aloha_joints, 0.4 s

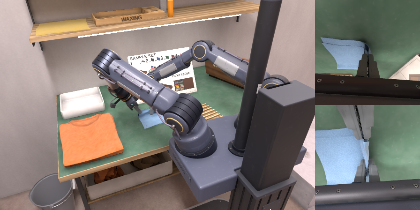R joints -33 84 -3 52 -9 51 -52, 530 171 840, 0 14 -99, 100 1 0, 6. L joints 31 55 18 81 -7 47 -105, 528 240 868, 1 -50 -87, 100 1 1, 2. Torso joints 592. Base. Camera -533 509 1614, 79 -28 -55, -36 -93 -4
[0.541, 0.968, 0.313, 1.421, -0.122, 0.827, -1.838, 0.01, -0.581, 1.472, -0.053, 0.908, -0.160, 0.882, -0.899, 0.05, 0.592, 0.000, 0.000, 0.000]

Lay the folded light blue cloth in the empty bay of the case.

[0.542, 0.968, 0.314, 1.421, -0.122, 0.828, -1.838, 0.12, -0.581, 1.473, -0.053, 0.908, -0.161, 0.879, -0.899, 0.00, 0.592, 0.000, 0.000, 0.000]
